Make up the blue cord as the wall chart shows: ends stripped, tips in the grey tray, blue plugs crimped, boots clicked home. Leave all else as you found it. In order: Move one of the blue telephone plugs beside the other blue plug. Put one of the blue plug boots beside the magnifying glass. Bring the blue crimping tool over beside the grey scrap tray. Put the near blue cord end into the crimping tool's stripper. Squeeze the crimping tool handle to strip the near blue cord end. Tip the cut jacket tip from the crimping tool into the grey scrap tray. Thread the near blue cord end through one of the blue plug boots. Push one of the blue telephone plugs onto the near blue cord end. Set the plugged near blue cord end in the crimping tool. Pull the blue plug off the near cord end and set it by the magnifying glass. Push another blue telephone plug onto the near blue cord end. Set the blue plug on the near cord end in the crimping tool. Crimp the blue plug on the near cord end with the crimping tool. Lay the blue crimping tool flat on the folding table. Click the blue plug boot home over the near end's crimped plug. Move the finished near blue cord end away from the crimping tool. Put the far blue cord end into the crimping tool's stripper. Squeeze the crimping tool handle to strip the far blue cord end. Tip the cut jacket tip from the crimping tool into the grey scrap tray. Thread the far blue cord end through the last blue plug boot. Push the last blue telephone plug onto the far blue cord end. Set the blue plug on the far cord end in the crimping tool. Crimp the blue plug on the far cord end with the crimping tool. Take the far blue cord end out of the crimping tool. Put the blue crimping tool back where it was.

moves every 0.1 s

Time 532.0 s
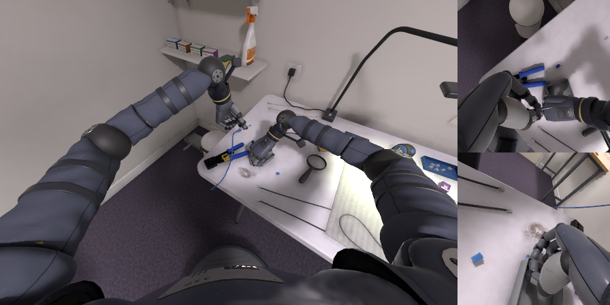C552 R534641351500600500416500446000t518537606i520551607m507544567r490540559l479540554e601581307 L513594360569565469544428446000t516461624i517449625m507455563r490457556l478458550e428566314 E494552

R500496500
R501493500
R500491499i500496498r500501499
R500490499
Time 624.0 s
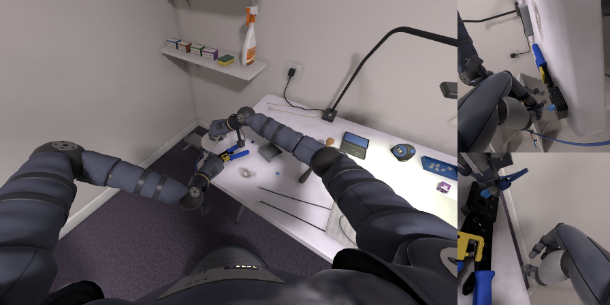C552 R485635382491593535400492495003t515533624i516560625m506544574r490540566l479539559e572589316 L480630349466541585409509459000t514461624i517449625m507455563r490457556l478458550e404571304 E494552

hold
hold
hold
hold
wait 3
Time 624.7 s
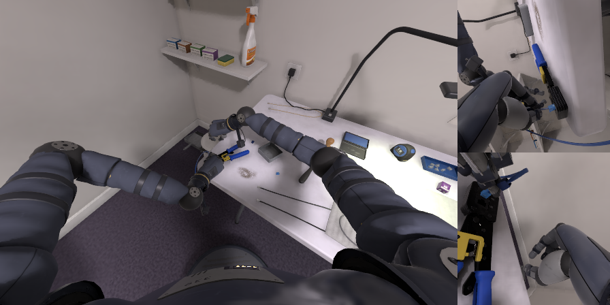C552 R485635382491593535400492495003t515533624i516560625m506544574r490540566l479539559e572589316 L480630349466541585409509459000t514461624i517449625m507455563r490457556l478458550e404571304 E494552

hold
hold
hold
hold
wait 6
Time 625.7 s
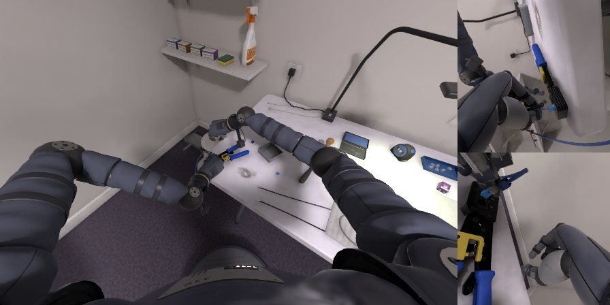C552 R485635382491593535400492495003t515533624i516560625m506544574r490540566l479539559e572589316 L480630349466541585409509459000t514461624i517449625m507455563r490457556l478458550e404571304 E494552

L501500500498500503500
L502500500496500507500
L502499500495500508500
L501499500496500508500e508489507
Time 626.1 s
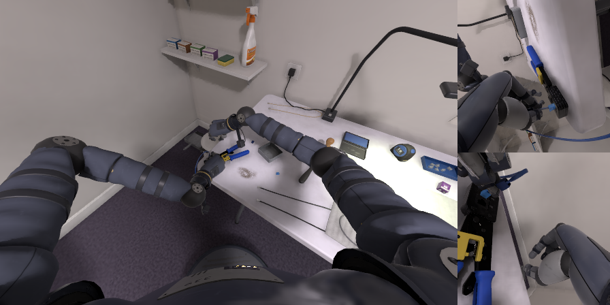C552 R485635382491593535400492495003t515533624i516560625m506544574r490540566l479539559e572589316 L480630349462543582409498459000t515462624i517449625m507455563r490457556l478458550e406568306 E494552

L500500500496500508500
L500500500496500507500
L500500500497500504500
hold
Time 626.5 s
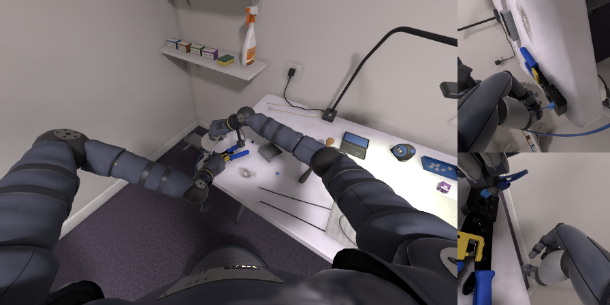C552 R485635382491593535400492495003t515533624i516560625m506544574r490540566l479539559e572589316 L480630349459543580409488460000t515462624i517449625m507455563r490457556l478458550e408565308 E494552

hold
hold
hold
L499500500
hold
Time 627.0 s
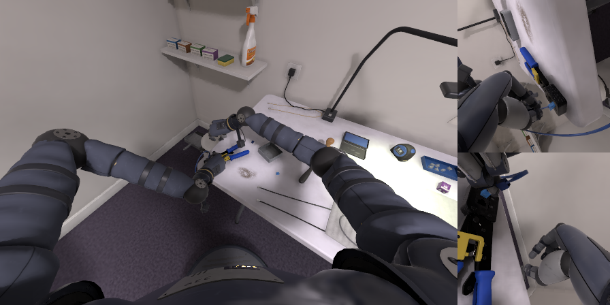C552 R485635382491593535400492495003t515533624i516560625m506544574r490540566l479539559e572589316 L480630349459543580409488460000t515462624i517449625m507455563r490457556l478458550e408565308 E494552

hold
hold
hold
hold
